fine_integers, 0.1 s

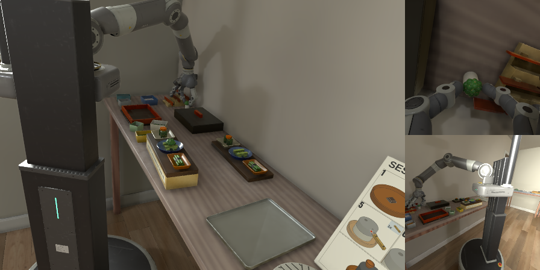R 750 -259 51, 16 -2 -99, 63 77 9, 32, tips 0 -28 176, 30 113 166, 0 27 177, -30 113 166. Base. Camera -891 -512 580, 91 8 -40, 13 -99 9
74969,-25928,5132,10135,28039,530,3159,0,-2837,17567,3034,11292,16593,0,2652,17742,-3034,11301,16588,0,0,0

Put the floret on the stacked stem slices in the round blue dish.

74583,-25778,5431,9805,27271,175,1692,0,-2647,17531,3034,11303,16582,0,2406,17677,-3034,11258,16620,0,0,-1
